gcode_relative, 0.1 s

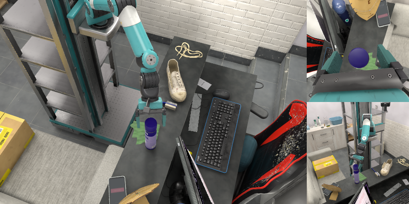R 667 -553 230, 25 -56 -79, -91 -41 0, 94. Camera 857 -1097 1277, -17 52 -84, 94 34 1

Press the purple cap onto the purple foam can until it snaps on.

G91 G1 X-3.5 Y8.7 Z13.6
